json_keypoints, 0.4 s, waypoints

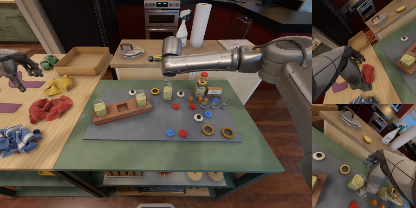R 753 -47 178, -1 0 -100, 100 -4 -1, 85, tips 10 0 134, 25 101 135, 7 102 136, -11 103 132. L 545 482 306, 0 0 -100, -100 -10 0, 78, tips 11 -4 134, 25 -97 136, 7 -98 135, -11 -98 131. Base. Head 0 46. Camera 136 2 600, 69 0 -72, 0 -100 0
{"right": {"points": [753.3, -47.0, 298.5, 700.0, -44.6, 178.8, 805.3, -48.6, 178.2], "thumb": [10.3, 0.1, 134.0], "index": [24.6, 101.3, 135.3], "middle": [6.9, 102.0, 135.7], "ring": [-11.2, 102.5, 131.6]}, "left": {"points": [545.2, 481.3, 425.8, 496.6, 477.1, 305.8, 593.7, 486.6, 305.8], "thumb": [10.9, -3.8, 134.0], "index": [25.3, -97.5, 135.6], "middle": [6.8, -97.8, 135.2], "ring": [-11.2, -98.0, 131.4]}, "base": [0.0, 0.0, 0.000], "head": [0.001, 0.799]}

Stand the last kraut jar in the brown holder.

{"right": {"points": [765.7, -71.1, 268.6, 713.9, -65.6, 148.4, 818.3, -76.2, 148.7], "thumb": [10.0, 0.2, 134.0], "index": [24.6, 101.5, 135.3], "middle": [6.8, 101.4, 135.7], "ring": [-11.2, 102.7, 131.6]}, "left": {"points": [545.4, 481.1, 425.8, 496.8, 477.0, 305.8, 593.8, 486.5, 305.8], "thumb": [11.4, -4.4, 134.0], "index": [25.3, -97.6, 135.6], "middle": [6.8, -97.9, 135.3], "ring": [-11.2, -98.1, 131.4]}, "base": [0.0, 0.2, 0.000]}
